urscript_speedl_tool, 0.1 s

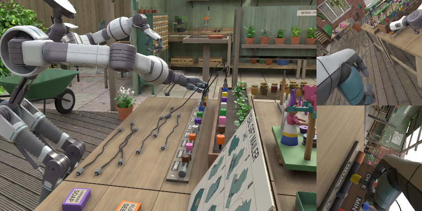R 259 411 1673, 63 21 -75, 76 0 65, 0, tips 25 49 133, 28 65 135, 9 56 79. L -32 264 2192, 0 100 0, -92 0 40, 9, tips 24 -37 133, 26 -80 135, 9 -54 93. Base. Camera 499, 0 28 96, 100 1 0

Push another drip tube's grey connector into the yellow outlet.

speedl(in_tool([-0.008, 0.001, -0.011, 0.00, 0.00, 0.00]), a=5) # right
rq_move(254) # right
set_thumb([-0.009, -0.112, 0.041]) # right
set_index([-0.020, 0.117, 0.041]) # right
set_middle([0.000, 0.003, 0.015]) # right
speedl(in_tool([0.068, -0.046, 0.002, 0.00, 0.00, 0.00]), a=5) # left
rq_move(235) # left
set_thumb([0.000, 0.000, 0.000]) # left
set_index([0.000, 0.000, 0.000]) # left
set_middle([0.000, 0.000, 0.000]) # left
set_base([0.000, 0.000, 0.00])
